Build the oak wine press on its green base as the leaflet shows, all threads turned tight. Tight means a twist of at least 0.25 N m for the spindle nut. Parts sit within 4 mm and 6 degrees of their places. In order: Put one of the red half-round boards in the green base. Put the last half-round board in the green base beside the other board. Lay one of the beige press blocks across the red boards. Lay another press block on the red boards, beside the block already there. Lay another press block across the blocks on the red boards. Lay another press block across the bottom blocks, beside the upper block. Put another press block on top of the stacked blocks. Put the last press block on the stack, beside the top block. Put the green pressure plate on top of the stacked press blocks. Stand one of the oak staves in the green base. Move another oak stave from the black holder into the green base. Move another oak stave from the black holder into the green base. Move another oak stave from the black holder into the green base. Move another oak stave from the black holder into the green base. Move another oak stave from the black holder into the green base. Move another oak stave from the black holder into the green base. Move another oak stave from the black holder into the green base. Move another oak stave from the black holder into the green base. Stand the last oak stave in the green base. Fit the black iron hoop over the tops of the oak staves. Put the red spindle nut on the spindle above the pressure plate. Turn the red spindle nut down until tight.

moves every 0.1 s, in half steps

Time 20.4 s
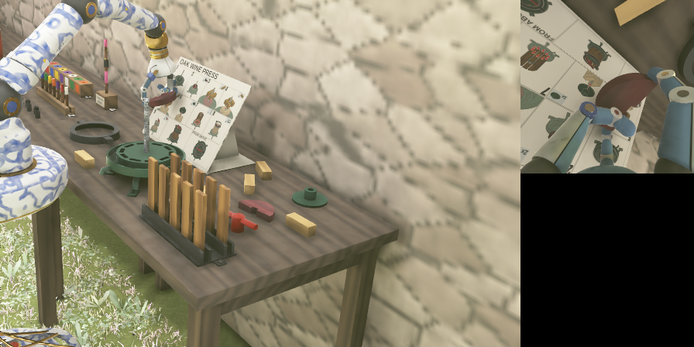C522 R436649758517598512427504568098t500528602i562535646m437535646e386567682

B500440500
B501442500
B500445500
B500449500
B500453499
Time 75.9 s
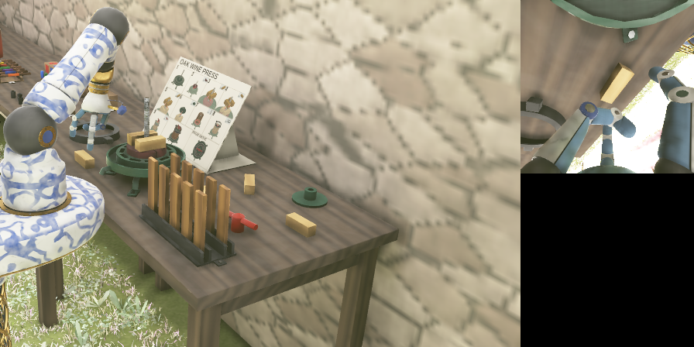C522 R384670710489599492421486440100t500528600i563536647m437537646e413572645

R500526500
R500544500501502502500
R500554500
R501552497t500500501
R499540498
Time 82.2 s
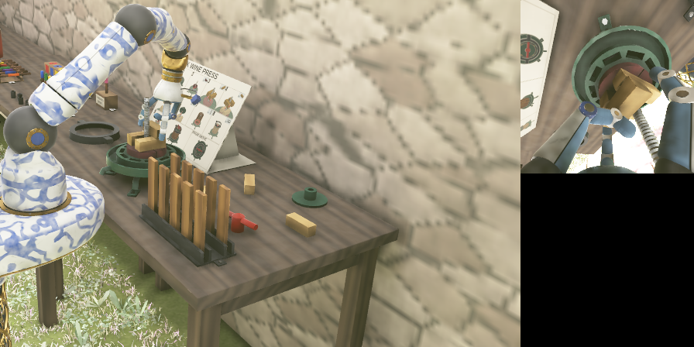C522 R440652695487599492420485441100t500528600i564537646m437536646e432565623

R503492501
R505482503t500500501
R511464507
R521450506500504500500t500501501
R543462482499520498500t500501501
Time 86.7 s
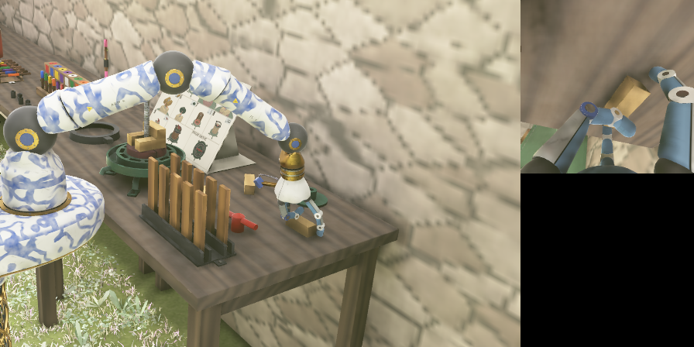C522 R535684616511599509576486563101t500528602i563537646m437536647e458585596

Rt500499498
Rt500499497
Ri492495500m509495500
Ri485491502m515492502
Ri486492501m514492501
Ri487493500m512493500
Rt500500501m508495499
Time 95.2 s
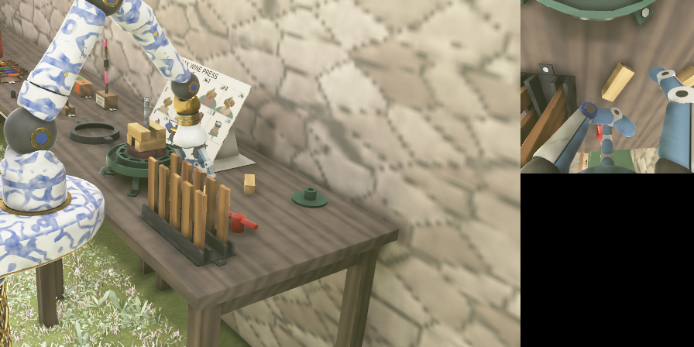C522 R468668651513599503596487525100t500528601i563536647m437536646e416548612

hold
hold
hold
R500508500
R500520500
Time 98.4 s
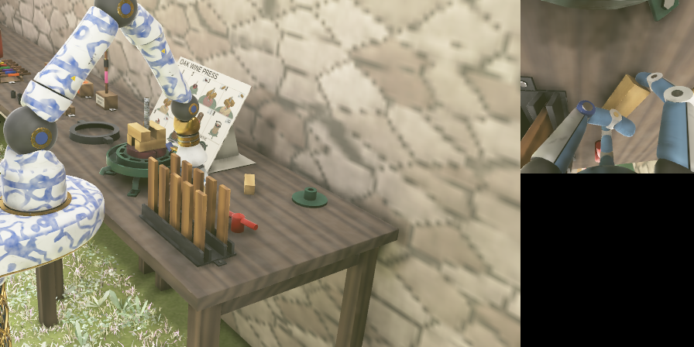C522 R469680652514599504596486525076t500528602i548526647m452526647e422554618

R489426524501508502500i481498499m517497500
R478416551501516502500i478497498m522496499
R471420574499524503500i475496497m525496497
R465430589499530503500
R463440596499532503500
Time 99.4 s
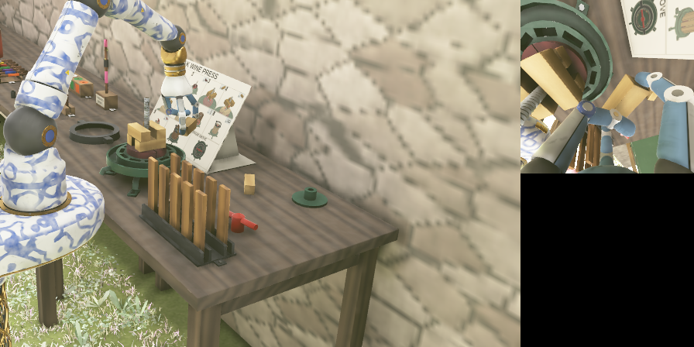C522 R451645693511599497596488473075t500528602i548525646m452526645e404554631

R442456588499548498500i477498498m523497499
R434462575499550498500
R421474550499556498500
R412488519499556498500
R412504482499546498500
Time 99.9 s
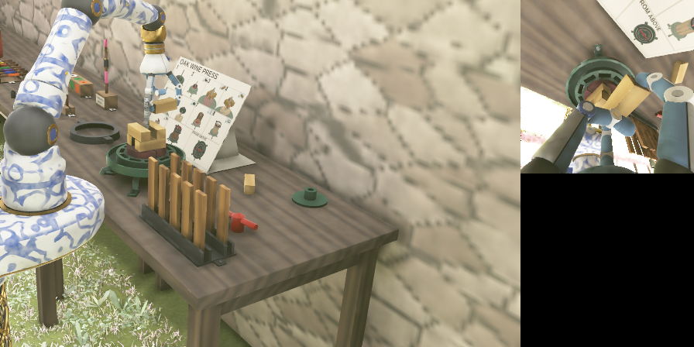C522 R431637710509599490571487431075t500528602i548525646m452526646e395561641

R424516451499532498500
R450520449500518500500
R478518463
R492512482
hold
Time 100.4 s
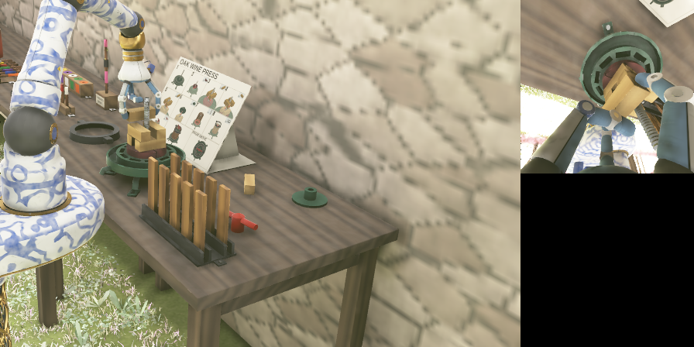C522 R419641700508599489559487421075t500528602i548525646m452526646e388553634

hold
hold
R505500496499498498500
R508502491
R510508486499498498500
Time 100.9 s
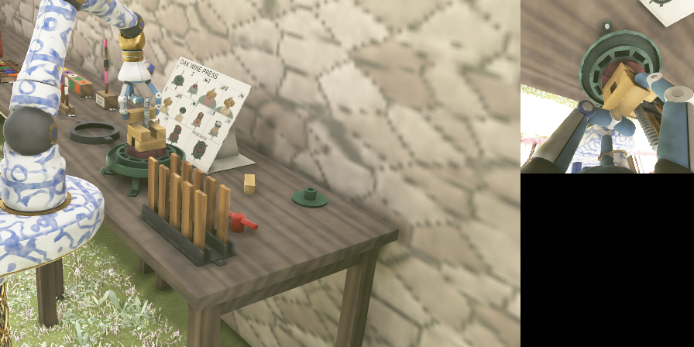C522 R420642699509599489560486421075t500528602i548525646m452526646e388553633

R512514486501498497500
R508512491
R503506497
hold
hold
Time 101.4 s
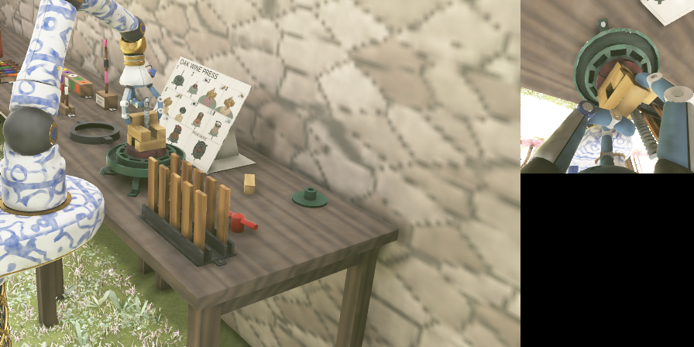C522 R421644697510599489561486422075t500528602i548525646m452526646e389552633

Ri510505500m491505500
Ri515509499m485509499
Ri520511496m480511496
Ri513508498m486508498
R500500500i505504500m494504500
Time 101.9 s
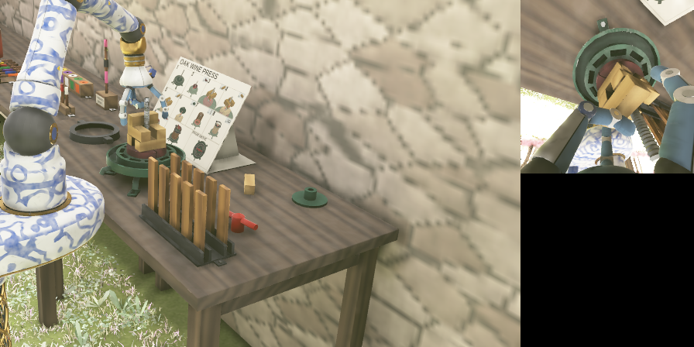C522 R422644697510599490561486422104t500528602i566537644m434537644e389552633

Ri499501502m501501502
Rt500500498i497499502m504499502
Rt500500497
Ri498500501
hold
Ri499500500
hold
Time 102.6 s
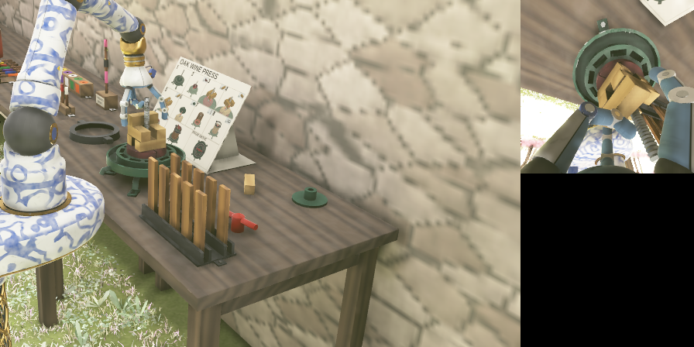C522 R422644697510599490561486422100t500528599i563537647m437537647e389552633

R500498500t500500501
R498492501
R497484503t500500502
R492464509
R497448511500498500500t500500502
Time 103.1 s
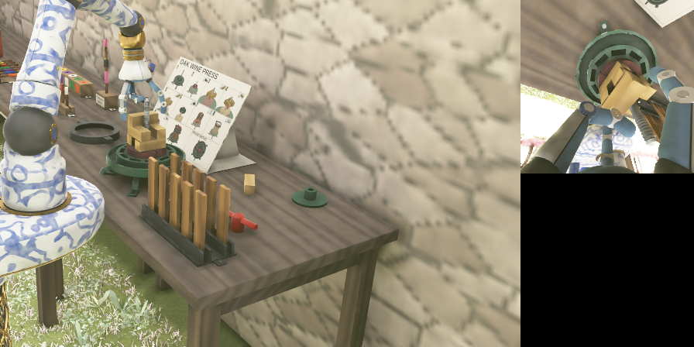C522 R420639698510599490561486422100t500528601i563536646m437537647e388552632

R534448495500486500500
R577462478499474503500t500500498
R603482467499466503500t500499497
R613502466501460502500
R613518466501460502500
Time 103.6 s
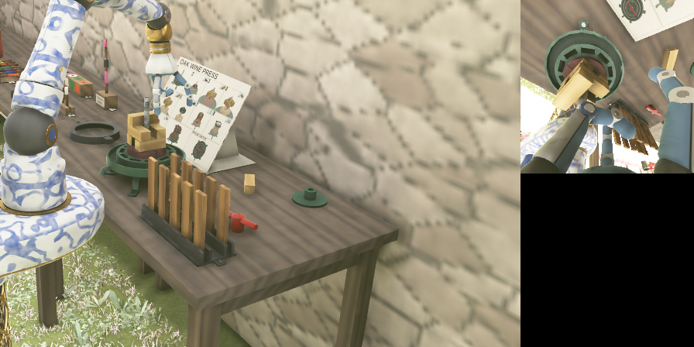C522 R444633692511599493581487443100t500527599i563536646m437537647e396550628

R612530471500460500500
R611538473500460500500
R609546474500462500500
R608552476502464499500t500501501
R607558479502464499500
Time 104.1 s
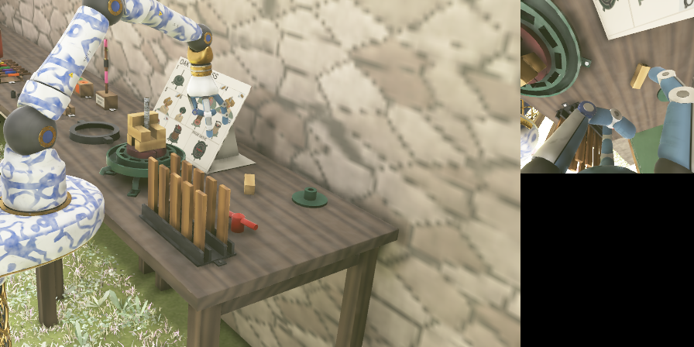C522 R474645685512599497596487475100t500528600i563536646m437537647e413557630

R603564482501466497500t500501501
R600570483501470497500t500500501
R588576485499476498500t500500502
R574578487499480498500t500500501
R546564494t500500498
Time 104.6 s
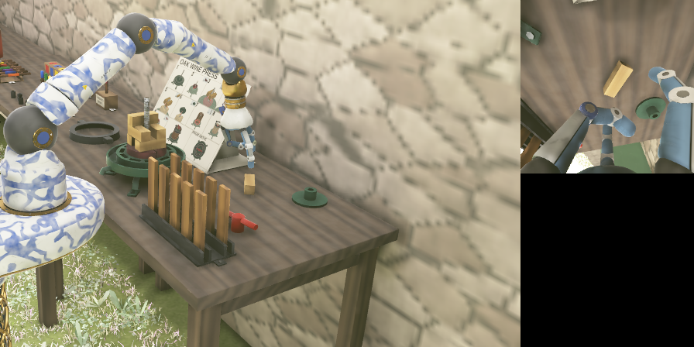C522 R498665680513599499599487498100t500528602i563536646m437537647e431572632

R520544498
R506522500
R500508500502500499500t500499499
hold
hold
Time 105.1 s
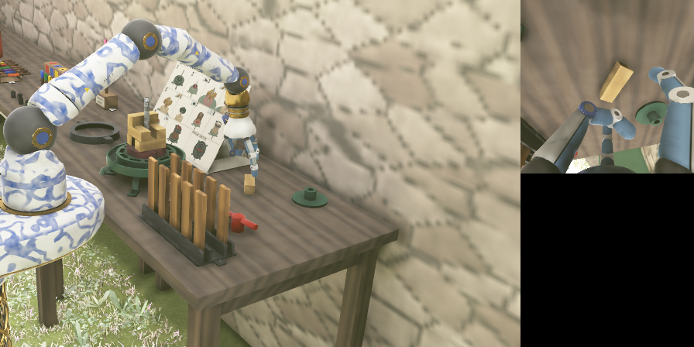C522 R500669680514599500599486499099t500527599i563536646m437537647e434575633

hold
Rt500501501
R500504500
R498512501500498500500t500501502
R496526501500496500500
R496544501499496498500t500500502
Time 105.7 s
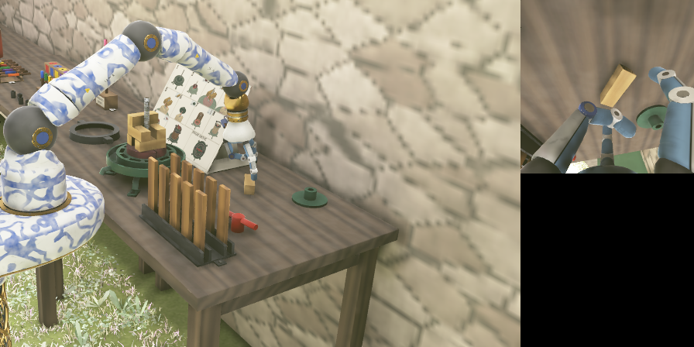C522 R500674680514599500599486500100t500528601i563536646m437537647e434576633

R498554501499496498500t500500501
R498552501t500499498
R497540499t500499497
R500522500
R500508500
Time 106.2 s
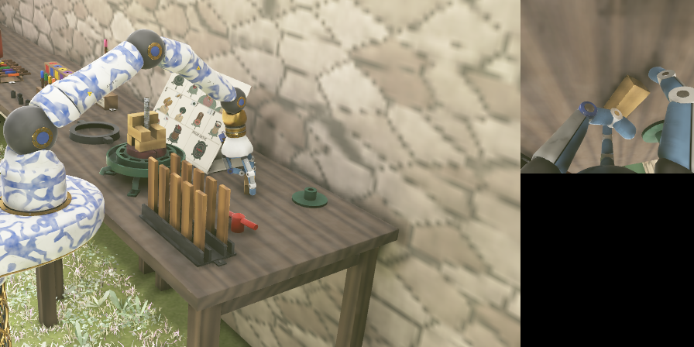C522 R499684681514599500599486502100t500527599i563536646m437537647e436582636

R500502500
hold
hold
Rt500501501i485491502m513492502
Rm514492502
Rt500501502i487492501m513493501
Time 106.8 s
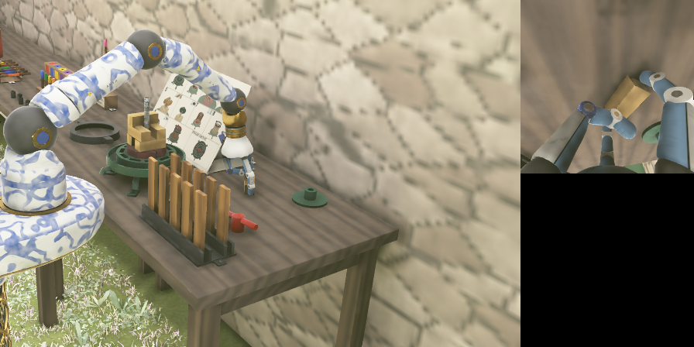C522 R499684681514599500599486502082t500528600i551529648m448530648e436582636

Ri491495499m509495499
Rt500500502m508496498
Ri492497498m508496498
Ri490497498m511496498
Ri487498498m515496498
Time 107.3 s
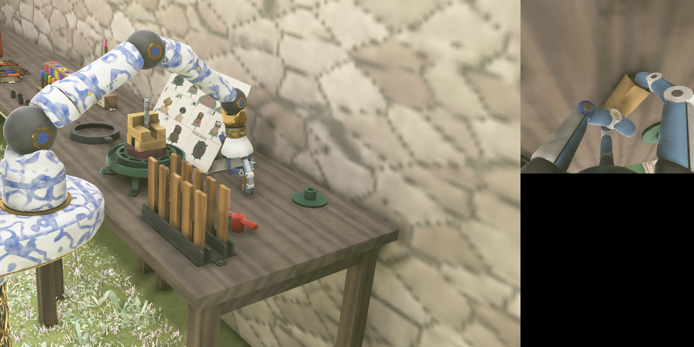C522 R499684681514599500599486502076t500528602i548525646m452525646e436582636

Ri483498498m519496498
Ri480498498m522497498
Ri476498497m525497497
hold
hold
R500492500i494499501m505500501
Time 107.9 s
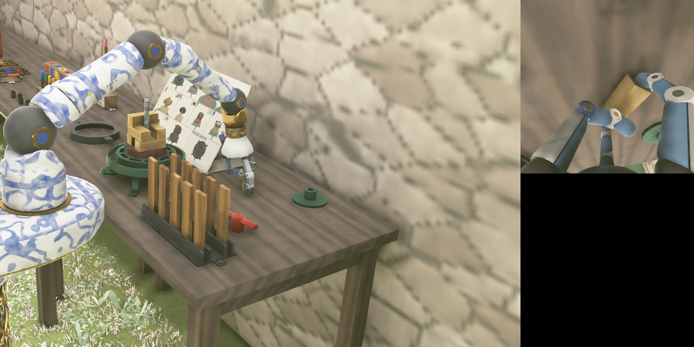C522 R499684681514599500599486502075t500528602i548526646m453525646e436582636

R500482500i491498501m508501501
R499460498i487497501m512501501
R495440497500496500500i483496500m516500500
R477426495499480503500i479496499m520498499
R458424488497460505500i476496498m524495498
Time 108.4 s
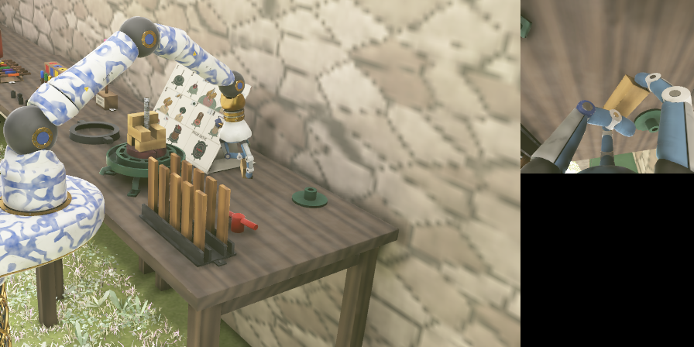C522 R496670680513599501598487512076t500528602i547525647m452528647e433574632

R448432483495442506500
R443440485495430506500
R441448485496426508500
R438452484496424508500
R438456484497422505500
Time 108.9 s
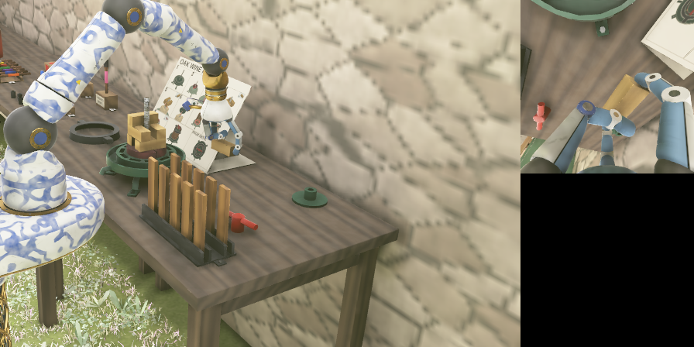C522 R480655675507600505570492571076t500528602i547525647m452528647e426558621

R437458486499422504500
R437460486500424506500
R437464486500422506500
R436466489501422504500
R434468489503422503500
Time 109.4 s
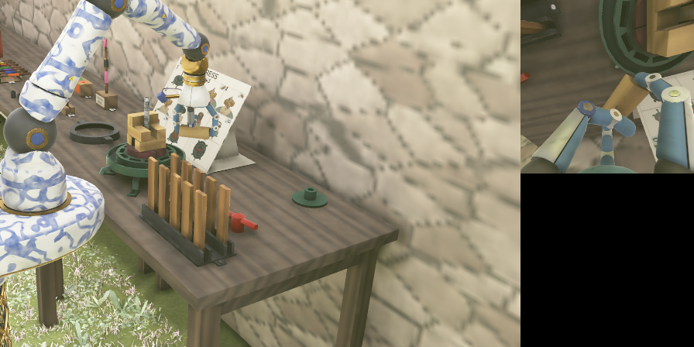C522 R462645672500600508504492600076t500528602i547525647m452528647e419549609

R432470492506422505500
R431474494508424504500
R430480499507426502500
R432488503506434500500
R444498509504460501500
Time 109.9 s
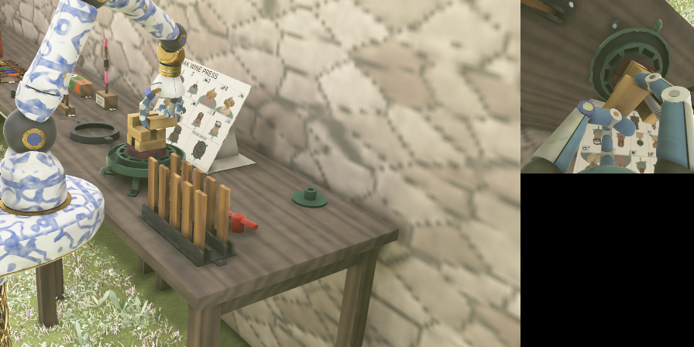C522 R443640672493599511442487581076t500528602i547525647m452528647e412543602

R462506512503486501500
R480506510
R493502504501500502500
R500500500
hold
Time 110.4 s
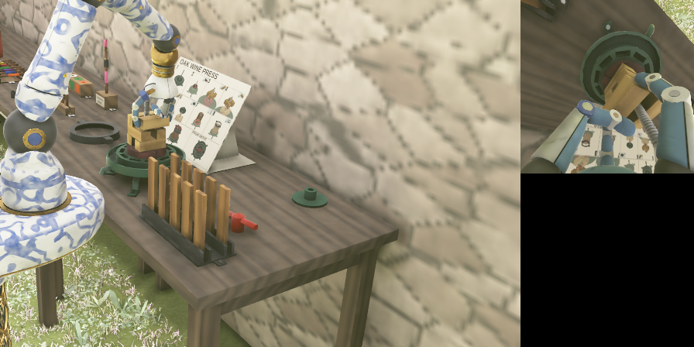C522 R439641674492599511440486579076t500528602i547525647m452528647e411543602

R500500500
R497500503
R492502507498502501500
R489510512
R489516512497502499500
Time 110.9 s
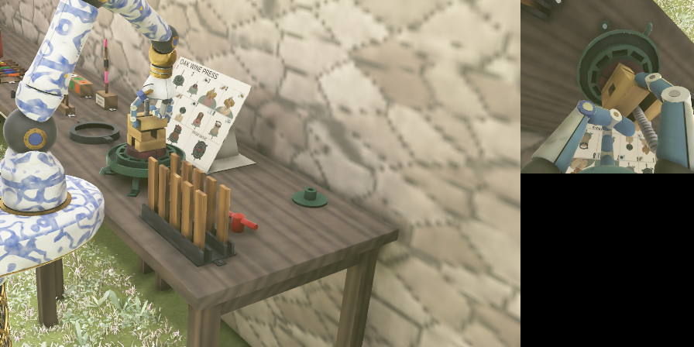C522 R437643675492599510441487580076t500528602i547525647m452528647e411543603

R494512506
R497506503
R500504500
hold
hold
R500502500500500500500i513508499m488507499
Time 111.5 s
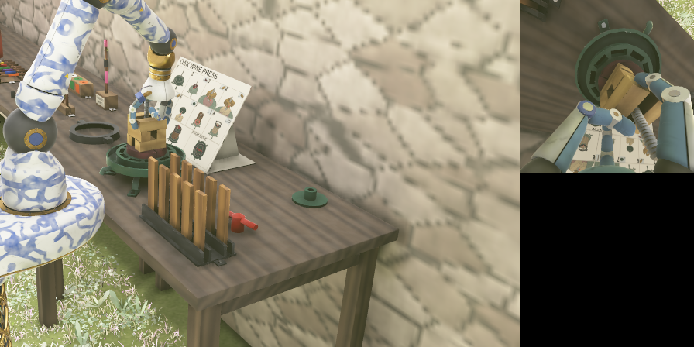C522 R437644676492599510441487580076t500528602i547525647m452528647e412544605

Ri518510498m484509498
Ri521512495m480511496
Ri513508497m488507498
R500500500i504503500m497502500
Ri498500502m502499502
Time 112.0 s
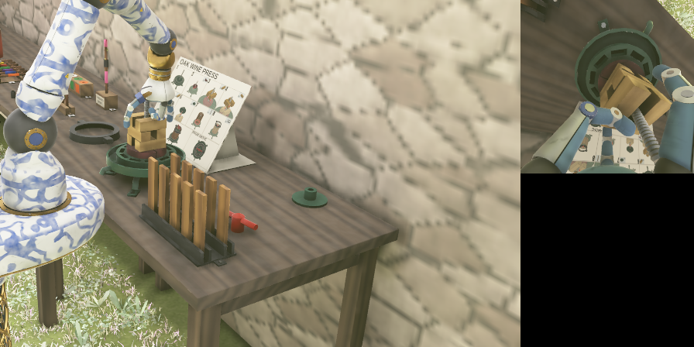C522 R437644676492599510441487580105t500528602i567538645m434538645e412544605

Rt500500498i496498502m504498502
Rt500499497
hold
hold
Ri499500500
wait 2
R501494497t500501501
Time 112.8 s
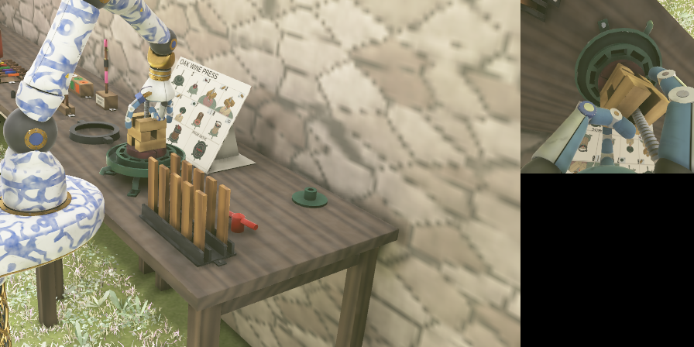C522 R437644676492599510441487580099t500527599i563536646m437537647e412544605

R505482494
R507462489t500501501
R516450484500502500500t500500502
R551460482501514497500t500500502
R589482482505526494500t500500501
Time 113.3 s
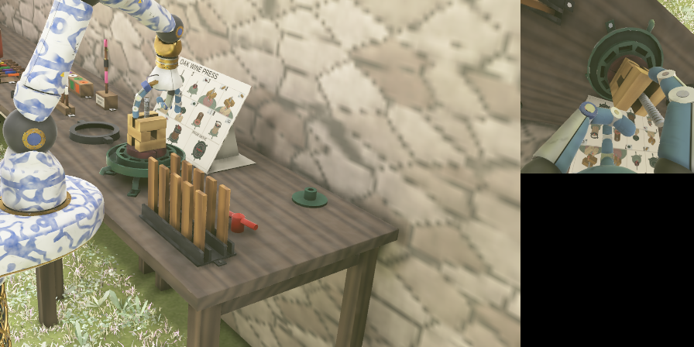C522 R445635672495599512447487584100t500528602i563536646m437537647e409542601

R606504485505536490500t500500497
R609518487507544487500
R610524488511550488500
R610528490513550488500t500499499
R610532490513550489500
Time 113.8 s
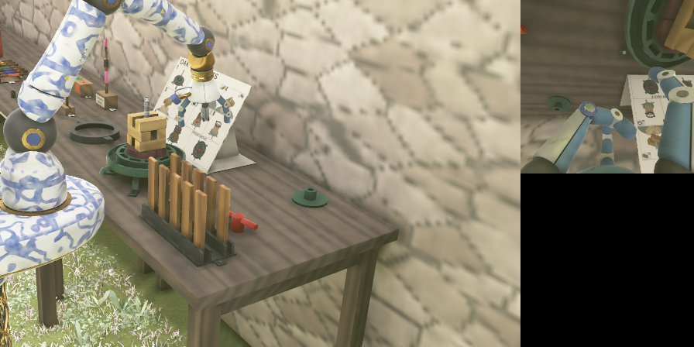C522 R476640669510598519485482597100t500527599i563536646m437537647e418546602

R608534491515550489500
R608532491518548490500t500500501
R606534492520548490500
R606536492522548491500t500501501
R606538492525546492500t500501501
